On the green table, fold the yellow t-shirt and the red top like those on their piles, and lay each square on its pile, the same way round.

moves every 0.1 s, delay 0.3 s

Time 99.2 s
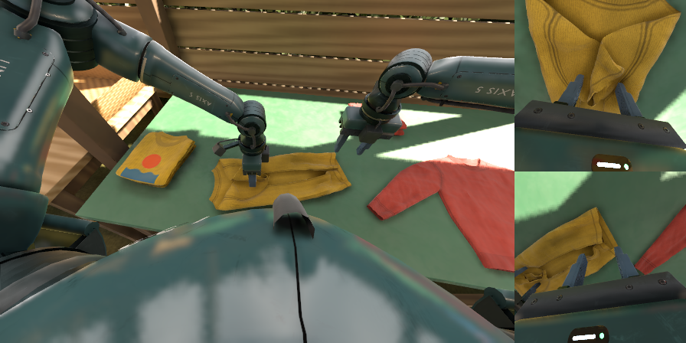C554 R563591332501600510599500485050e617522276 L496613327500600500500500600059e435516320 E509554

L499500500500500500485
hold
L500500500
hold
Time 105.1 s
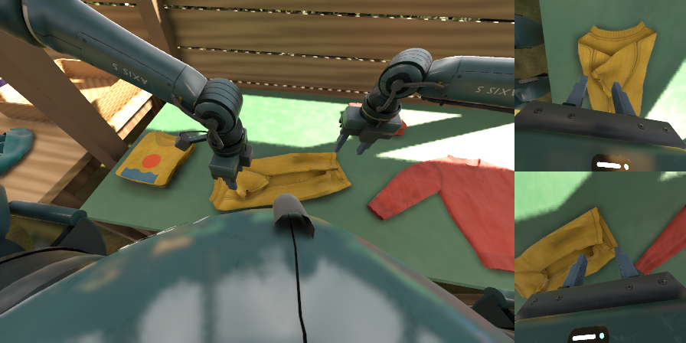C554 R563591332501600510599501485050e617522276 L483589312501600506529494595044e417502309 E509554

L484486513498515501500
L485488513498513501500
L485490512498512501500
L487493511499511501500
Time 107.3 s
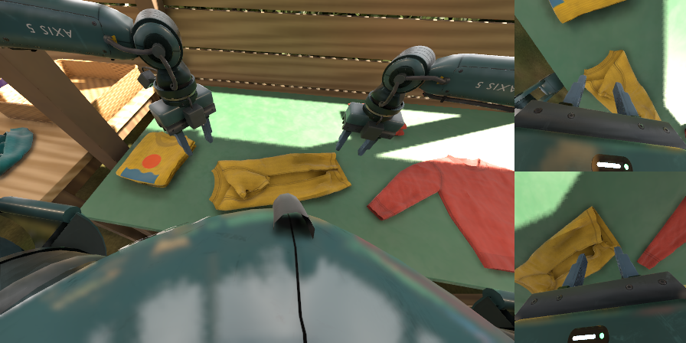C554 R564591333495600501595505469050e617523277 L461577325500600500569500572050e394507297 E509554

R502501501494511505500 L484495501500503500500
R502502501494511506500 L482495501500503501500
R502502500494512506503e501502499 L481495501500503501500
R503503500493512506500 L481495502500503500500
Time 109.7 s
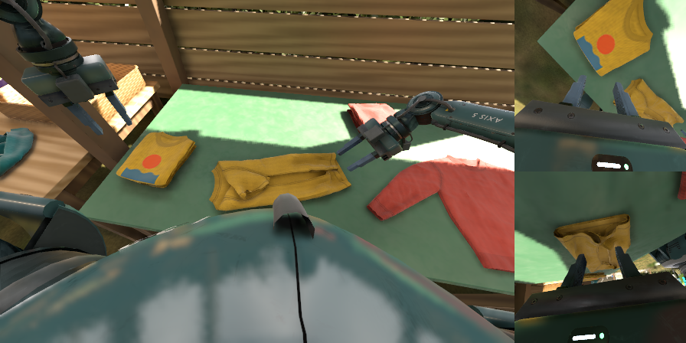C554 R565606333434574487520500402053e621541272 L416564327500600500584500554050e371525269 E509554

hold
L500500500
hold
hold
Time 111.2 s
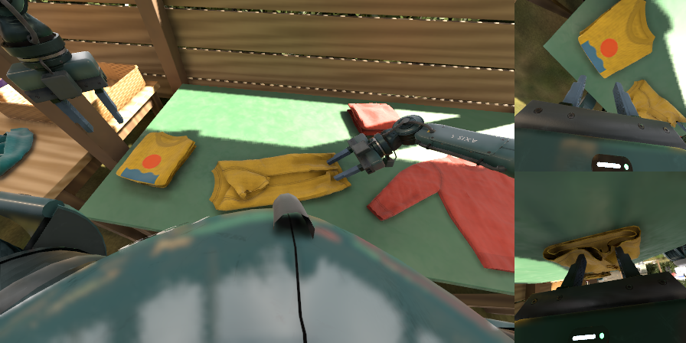C554 R560615332429570490513500401053e620547272 L413563327500600500585500552050e371525269 E509554

hold
hold
hold
R499501500
R498502500
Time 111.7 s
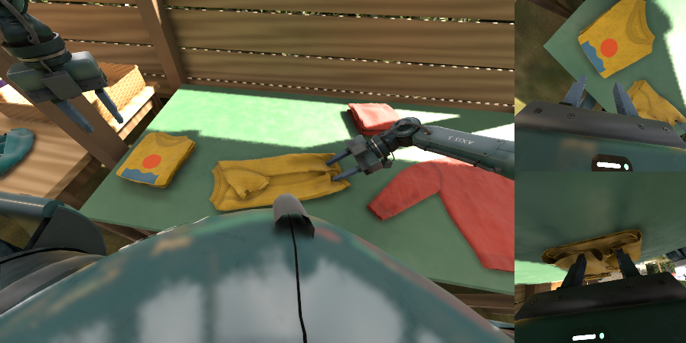C554 R559616332429570490513500401053e620547272 L413563327500600500585500552050e371525269 E509554

R497503499
R498503499
R498504499
hold
hold
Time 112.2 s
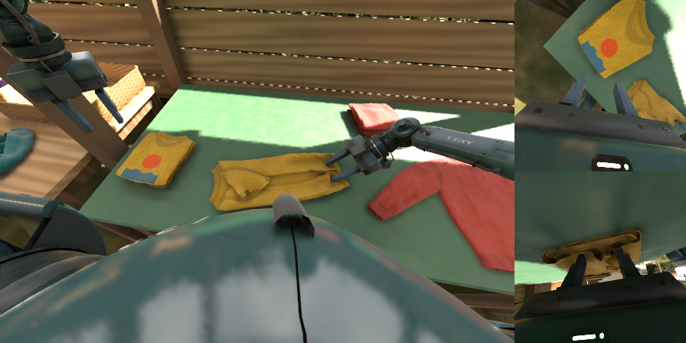C554 R559616332429570490513500401053e620547272 L413563327500600500585500552050e371525269 E509554

hold
R499503499500500500500
R499504499500500500496
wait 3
R499504500500500500494
hold
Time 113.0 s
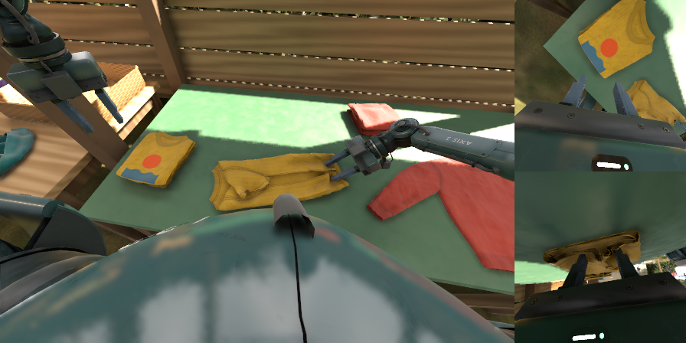C554 R558616332429569490513500401050e620547272 L413563327500600500585500552050e371525269 E509554

hold
hold
R500504499500500499494
hold
hold
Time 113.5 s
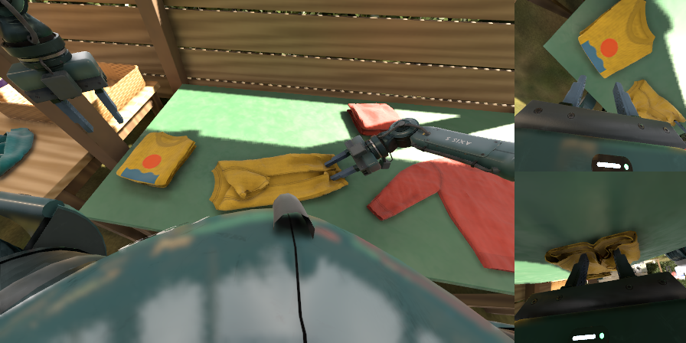C554 R558616332428569490513500401041e620547273 L413563327500600500585500552050e371525269 E509554

R500505500
R500505500500500500494
hold
R500505499
hold
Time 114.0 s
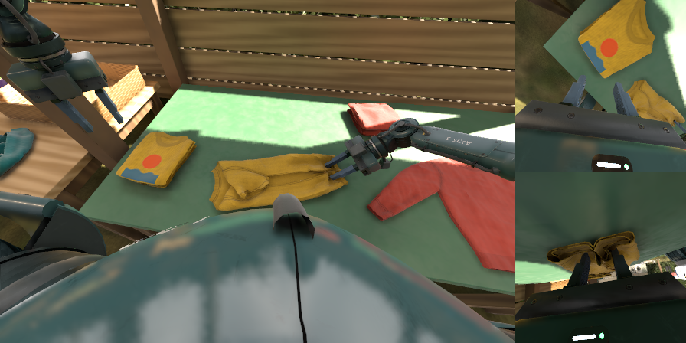C554 R558616332428569491513500401035e620548273 L413563327500600500585500552050e371525269 E509554

R500505499500500499494
hold
hold
hold
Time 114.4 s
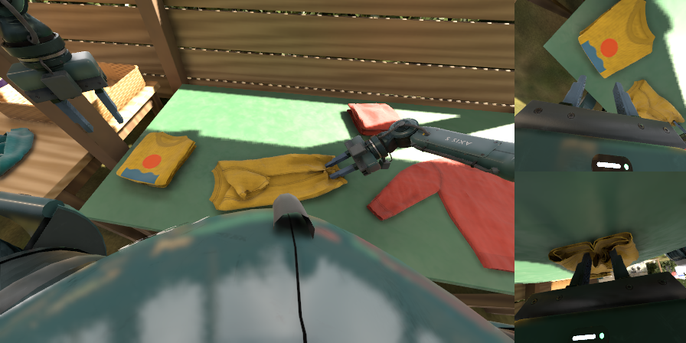C554 R558616332428569491513500401028e620548273 L413563327500600500585500552050e371525269 E509554

R500504499500500499493
hold
hold
R500505500
R500505500500500499494
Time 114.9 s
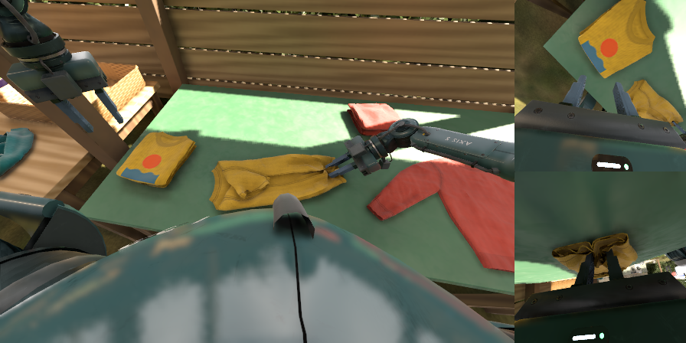C554 R558616332428569491513500401022e620547272 L413563327500600500585500552050e371525269 E509554

hold
R500505499500500499494
hold
hold
hold
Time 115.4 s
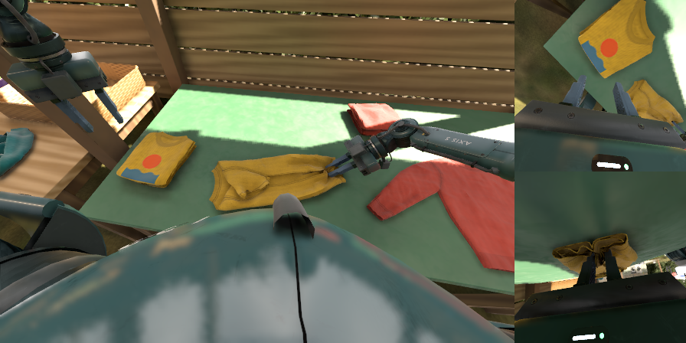C554 R558616332429569491513500401014e620547273 L413563327500600500585500552050e371525269 E509554

R501505500499500500495
hold
R500505499500500499500
hold
hold
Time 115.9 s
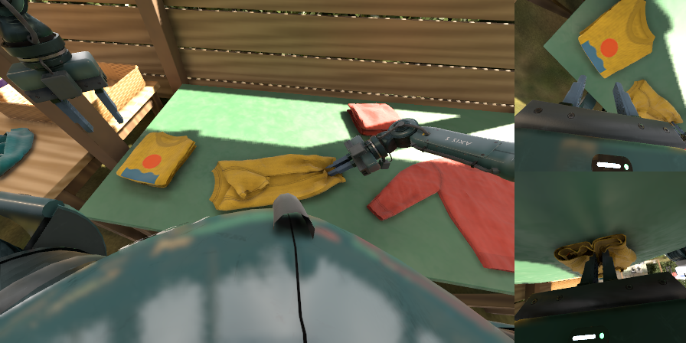C554 R558616332428569490513500401008e620548273 L413563327500600500585500552050e371525269 E509554

hold
hold
hold
hold
hold
hold
hold
hold
hold
R500506499
hold
R500505499
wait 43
R498501499
R496497498500499498500
R494493498500499498500
R494490499500500498500
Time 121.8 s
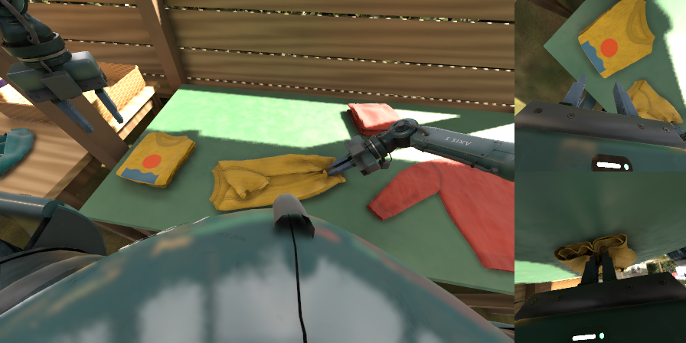C554 R558616332429569491513500401008e620547272 L413563327500600500585500552050e371525269 E509554

R494490500500500498500
R493490500500500498500
R492490499500499497500
R493490499501499496500
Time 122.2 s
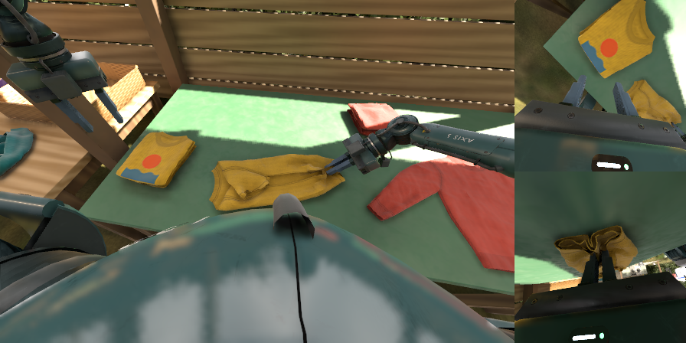C554 R555613331431571490514500401008e620545273 L413563327500600500585500552050e371525269 E509554

R492489499501500496500
R491489499500500496500
R490488499500500495500
R489488499501500495500
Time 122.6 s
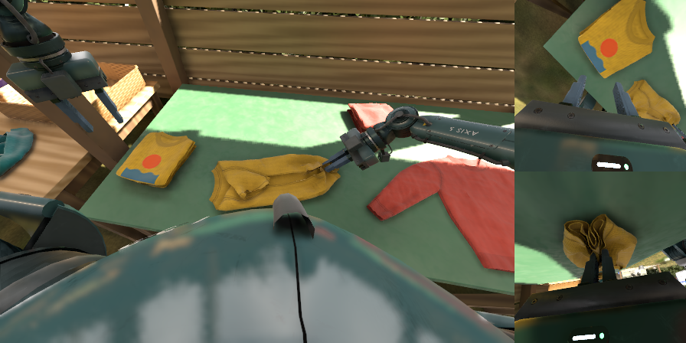C554 R552609331434575490514500401008e620541273 L413563327500600500585500552050e371525269 E509554

R489488499501500495500
R488488498501500495500
R487487498501500494500
R486487498501500494500
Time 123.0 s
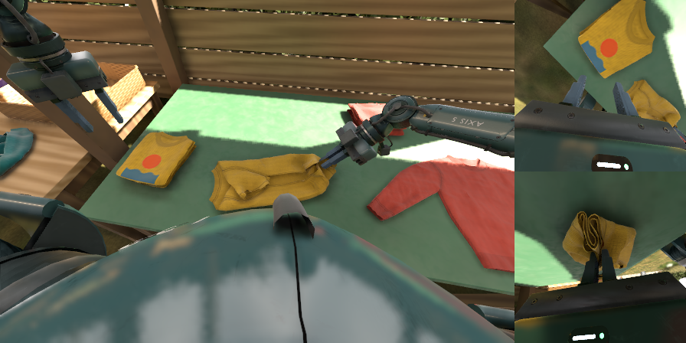C554 R548604331440580491514500401008e619536275 L413563327500600500585500552050e371525269 E509554

R485487499501500494500
R485488499500500494500
R484487498501500493500e488482511
R484487498501500492500e486478511
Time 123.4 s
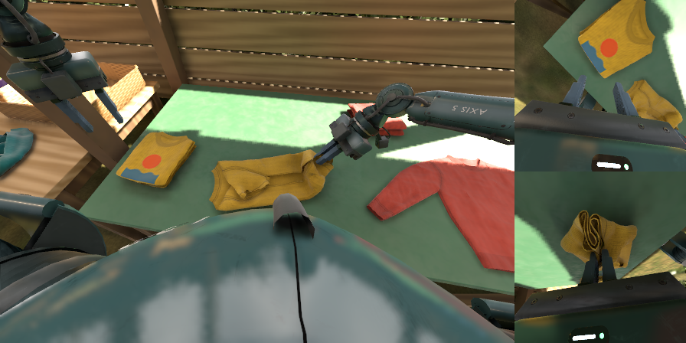C554 R542598330447585492514500401008e617531278 L413563327500600500585500552050e371525269 E509554

R482486497501500491500e484480512
R481485497501500490500e481480513
R480485498502500490500e477477514
R480486498502500490500e475478514
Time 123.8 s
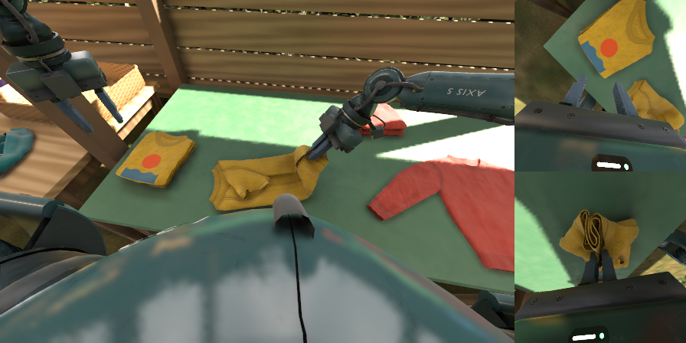C554 R534591329459591494514499401008e610522283 L413563327500600500585500552050e371525269 E509554

R480488497501500490500
R479491497501500490500
R479494498501500490500
R479497498502500490500
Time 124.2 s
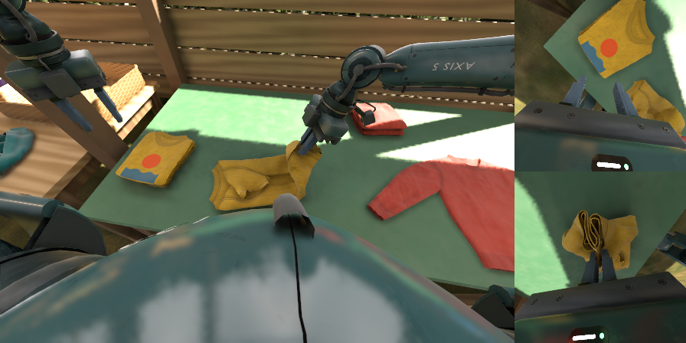C554 R525585328474597496514500401008e600513289 L413563327500600500585500552050e371525269 E509554

R480503498502500490500
R480507498501500491500
R481510497501500491500
R481512497501500491500
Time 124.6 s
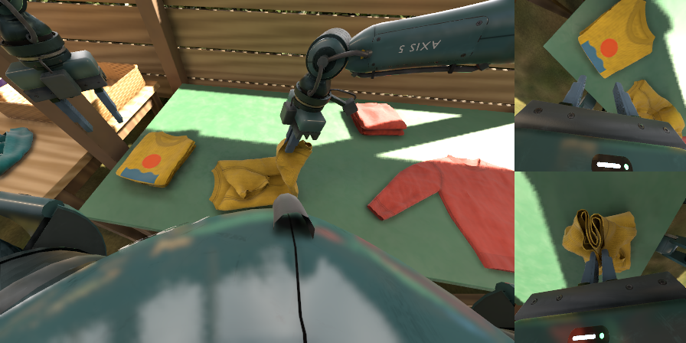C554 R517584327488599498514500401008e586507295 L413563327500600500585500552050e371525269 E509554

R481514498501500492500
R482515498501500492500
R483514498502500492500
R484513498502500492500
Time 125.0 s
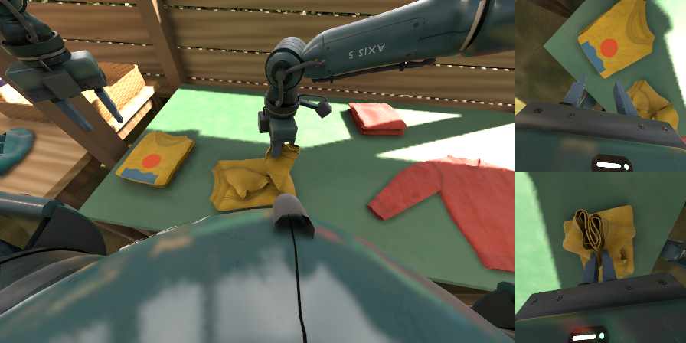C554 R509588326502600500514499401008e571507299 L413563327500600500585500552050e371525269 E509554

R485513498501500493500
R486513498500500495500
R487512498500500496500
R488512499501500497500e478505500
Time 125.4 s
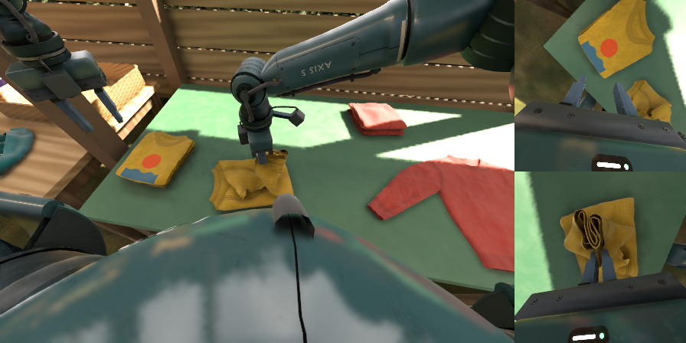C554 R501595325515599502514500401008e557509301 L413563327500600500585500552050e371525269 E509554

R488512499501500497500
R489511499501500497500
R490511498501500496500e485514502
R490511498501500496500e488519503
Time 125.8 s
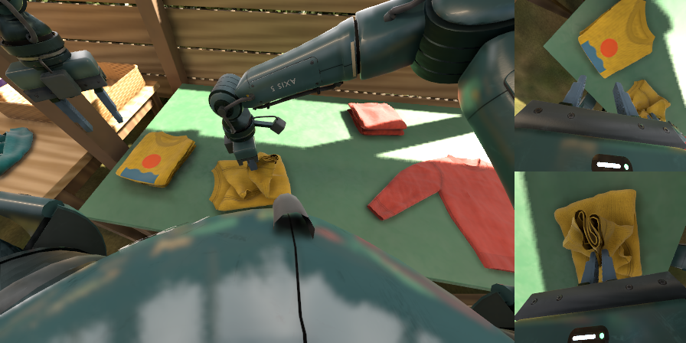C554 R496600324520598502514500401008e547512302 L413563327500600500585500552050e371525269 E509554

R490510499500500497500e489518502
R491509499500500498500e490517502
R491508499500500498500e490515501
R491509499e490513500
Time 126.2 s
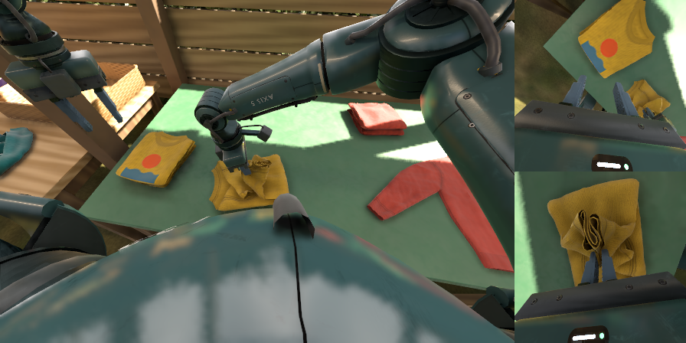C554 R491605323526597503514500401008e542519302 L413563327500600500585500552050e371525269 E509554

R491509499501499499500e490513500
R492508499e493512500
R492507499500500499500e494512499
R493507499e494512499
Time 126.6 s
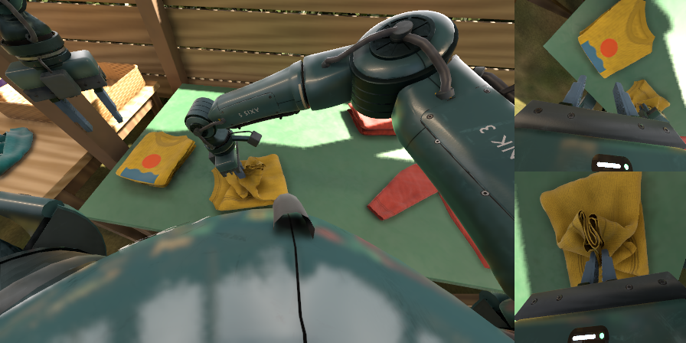C554 R487609323528596504514500401008e538525303 L413563327500600500585500552050e371525269 E509554

R495504499500500499500e495507499
Re498504500
R500500500
hold
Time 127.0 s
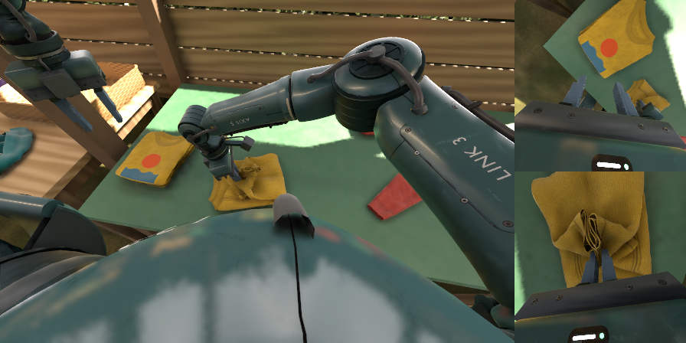C554 R484611322529595504514499401008e535530302 L413563327500600500585500552050e371525269 E509554

hold
hold
hold
hold
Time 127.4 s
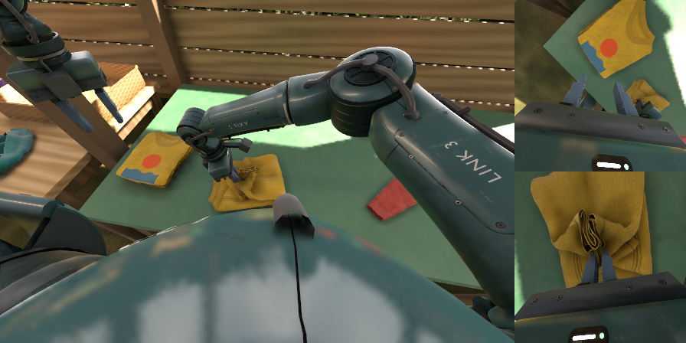C554 R484612322530595504514499401008e535531302 L413563327500600500585500552050e371525269 E509554

R501500500
R502500500 L502500500 B500502500
R504500500 L505500500 B500505500
R506501499 L507500499 B500507500
R508501498 L508500498 B500509499
R511500498 L510500498 B500510499
R512500498 L511501498 B500512499
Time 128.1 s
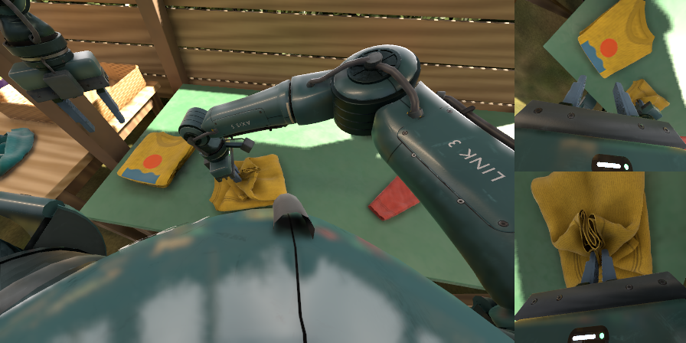C554 R486612322530595504514499401008e537530303 L415563327500600500585500552050e371525269 E509554

R513500498 L513501497 B500513499
R513500498 L514500497 B500514499
R515500498 L514500497e503492504 B500515500
R515500498 L515500497500499500500e504491505 B500516500
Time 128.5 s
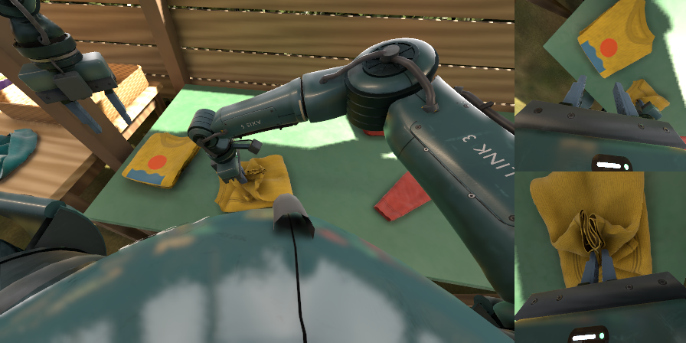C554 R491612321530595504514500401008e542529304 L421563326500600500585500552050e373523271 E509554

R514500498 L515499497e504492506 B500516499
R514500498 L514500497e504493506 B500515499
R514500498500499500500 L514500498 B500514499
R513500498 L513500498 B500513499
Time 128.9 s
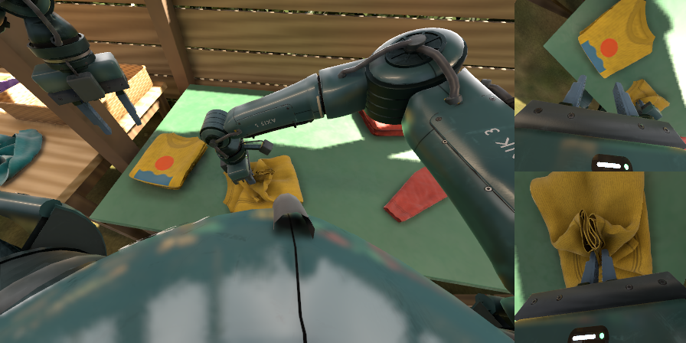C554 R497612320530595504514500401008e547527305 L426563325500600500585500553050e374519274 E509554

R511500498 L512500498 B500512499
R510500498 L510500498 B500511500
R508500498 L508500498 B500509500
R506500499 L506500499 B500507499
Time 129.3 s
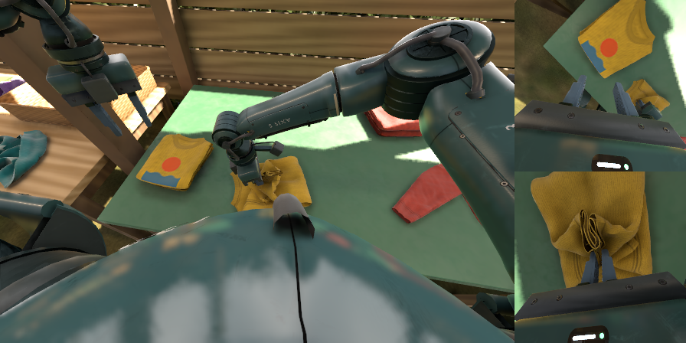C554 R503612319530595504515500401008e553525305 L432563324500600500585500553050e376517276 E509554

R505500500 L504500499 B500504499
R503500500 L502500500
L501500500
hold
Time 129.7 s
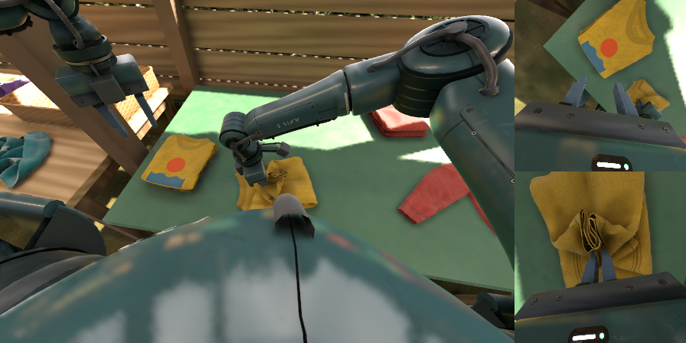C554 R506612319530595504515500401008e555525305 L435563323500600500585500553050e377515278 E509554

hold
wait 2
R499498500500500498500
R498495500501500496500
R496494499501500494500
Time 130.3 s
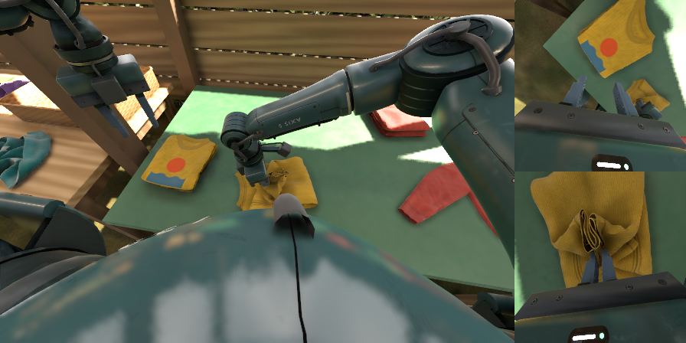C554 R506612319530595504515500401008e555524305 L435563323500600500585500553050e377515278 E509554

R496495499501500493500
R496495500501500492500
R496495500501500492500
R494497499502500491500e481507498
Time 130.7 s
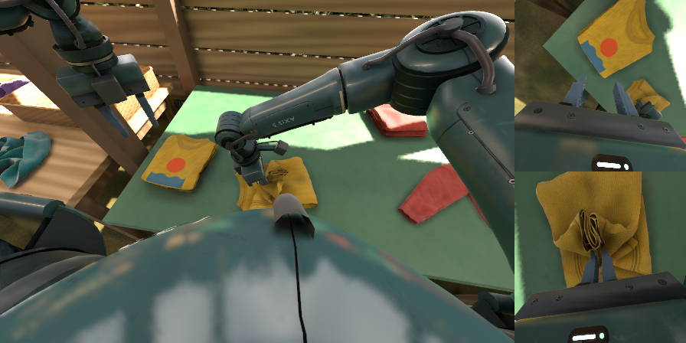C554 R505610319536593505515500401008e550524305 L435563323500600500585500553050e377515278 E509554

R494499499502501490500e481513498
R494501499501500491500e479512497
R495501499501500491500e481509496
R495501499502500492500e481510496
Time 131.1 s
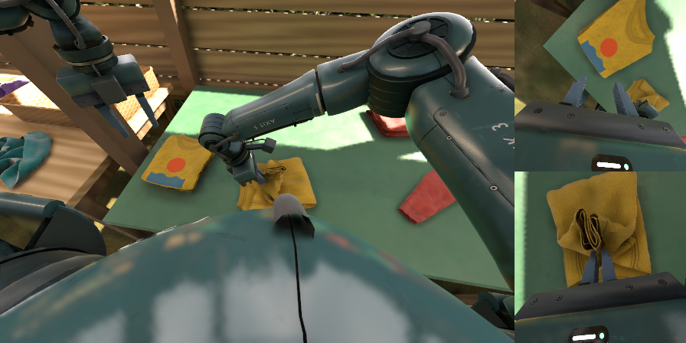C554 R503608318548587507515500401008e541527304 L435563323500600500585500553050e377515278 E509554

R495503499502500493500e485515497
R496503500501500494500e492522499
R497503500500500495500e497525499
Re499518500
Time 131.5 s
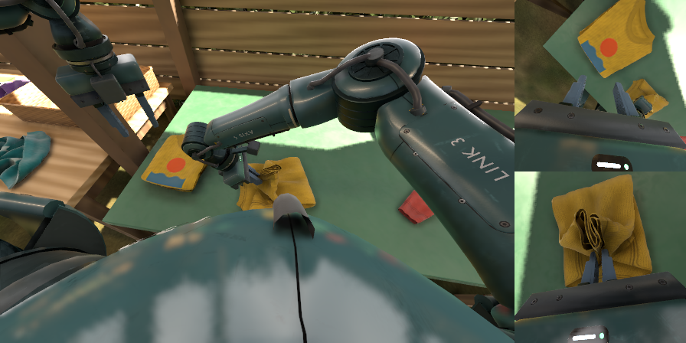C554 R500609318560579509515500401008e534531302 L435563323500600500585500553050e377515278 E509554

hold
R500499500501500500500
hold
hold
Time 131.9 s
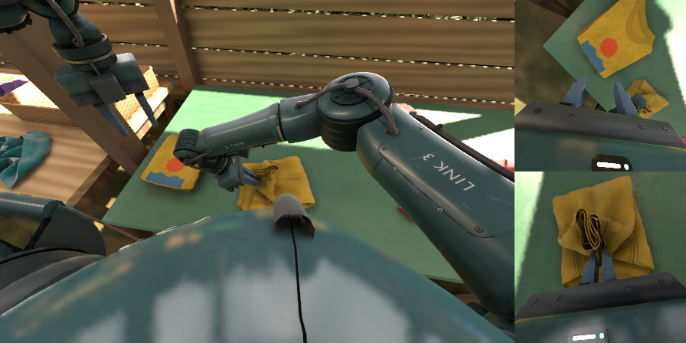C554 R499608318564577509515500401008e533537302 L435562323500600500585500553050e377515278 E509554

hold
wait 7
R500500500499500500508
R499500499499500500515
R498500499
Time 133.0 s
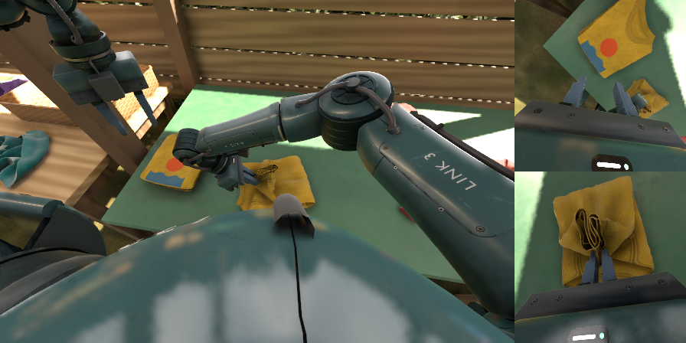C554 R499608318564577510515500401008e533537302 L435562323500600500585500553050e377515278 E509554

R498500500500500500511e500507500
R499500500
R499500500500500500508
R498500500
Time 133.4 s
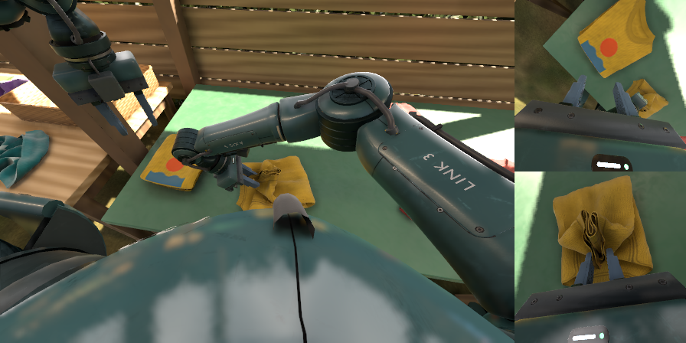C554 R499608318564577509515499401030e533538302 L435562323500600500585500553050e377515278 E509554

R498500500500500500507e499507500
R498500499e500509500
R499500500500500500508
R499500500
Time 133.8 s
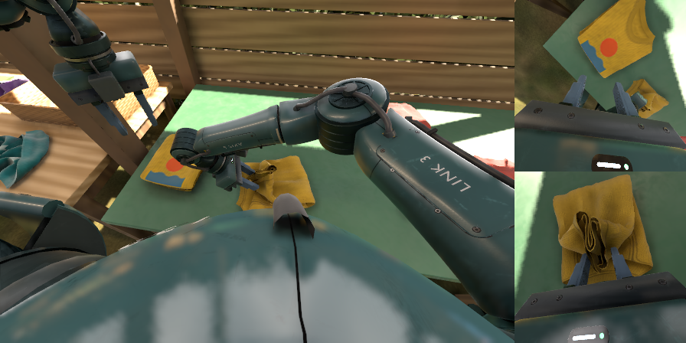C554 R498608318564577509515499401045e533540302 L435562323500600500585500553050e377515278 E509554

R498501499500500500507e499504499
Re500508500
R498500500
R494499500500500503500
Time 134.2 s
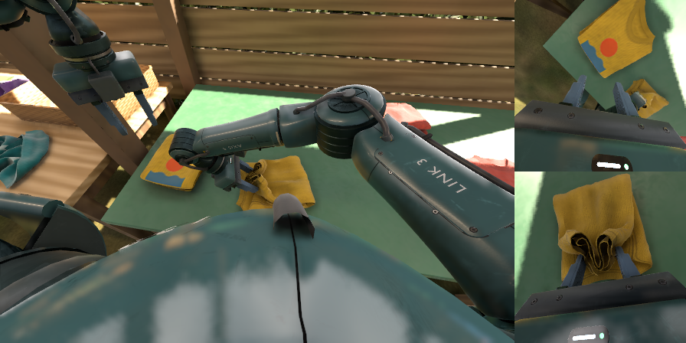C554 R497609317564577509515499401060e533542301 L435562323500600500585500553050e377515278 E509554

R489497499499500506500
R488497498499500507500
R489496498499500508500
R490495499499500508500
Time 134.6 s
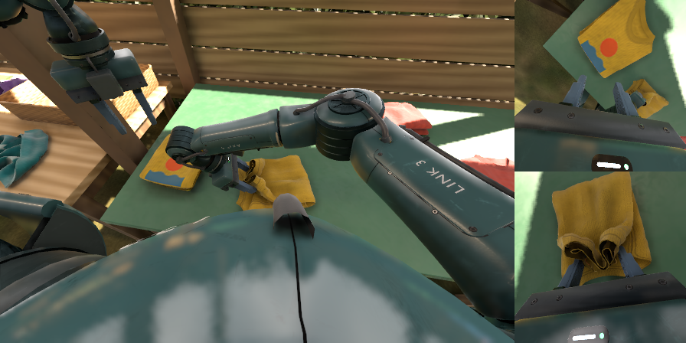C554 R494607317560579509515500401060e533542302 L435561323500600500585500553050e377515278 E509554

R492495499499500509500
R494493499499500509500
R496491500498500510500
R498487500498500511500e519490505
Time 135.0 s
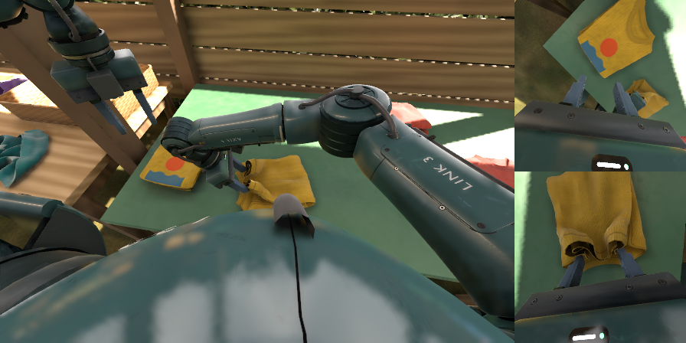C554 R490605317550586507515500401060e535541302 L435561323500600500585500553050e377515278 E509554

R498484500498500512500e520483505
R498481500498500512500
R499479500498500512500
R499478500498500513500
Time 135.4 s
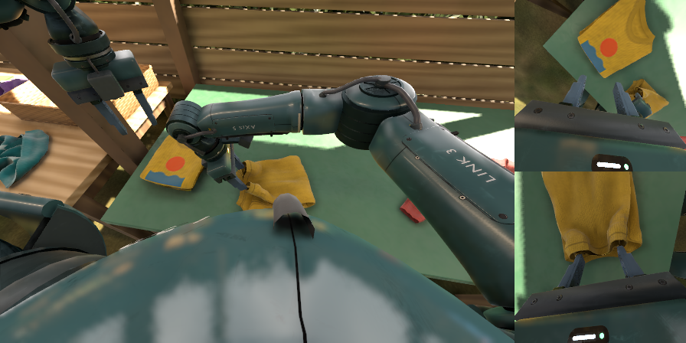C554 R488599316533594504515500401060e543537305 L435562323500600500585500553050e377515278 E509554

R500480500498499512500
R503482500499496508500
R505483501499493505500
R509483503498491503500
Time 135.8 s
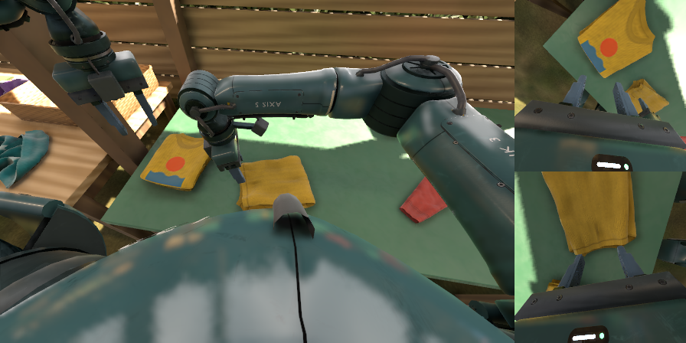C554 R488591316517599502515500401060e554533306 L435562323500600500585500553050e377515278 E509554

R514484505498491502500
R518485506499491502500
R521485506499492502500
R524486507499492502500
